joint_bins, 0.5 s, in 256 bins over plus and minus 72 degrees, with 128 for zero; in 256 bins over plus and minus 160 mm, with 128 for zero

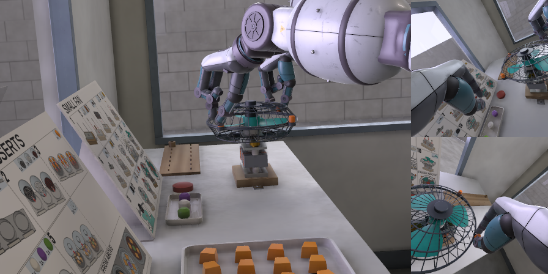R joints 154 48 -106 136 76 -101 123, 593 -171 174, 0 0 -100, 77 -63 0, 1, tips 22 42 153, 25 71 155, 9 56 79. L joints 133 64 -90 116 89 -37 8, 744 144 206, 24 -26 -94, -62 70 -35, 0, tips 21 -44 153, 24 -72 155, 8 -54 93. Torso joints 278. Base. Camera 707 1263 386, 5 -98 -20, -100 -4 -5

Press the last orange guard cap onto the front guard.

129 128 128 128 129 128 128 0 128 128 128 128 128 128 128 128 128 128 128 128 128 128 128 128 0 128 128 128 128 128 128 128 128 128 128 128 128 128
